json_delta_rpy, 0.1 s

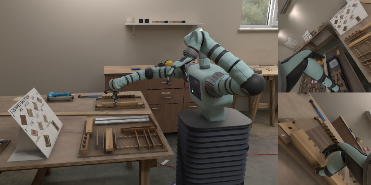R 595 -417 848, -10 0 -100, 0 -100 0, 44, tips 13 11 104, 20 68 105, 5 68 105. L 342 374 1200, 0 0 -100, -94 -34 1, 81, tips 13 10 103, 18 -89 104, 3 -90 105. Base. Camera 643 1359 1441, -12 -95 -28, -99 13 0

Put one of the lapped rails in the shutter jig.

{"right": {"position": {"x": 0.1, "y": 0.0, "z": 7.0}, "grip": 0.54}}
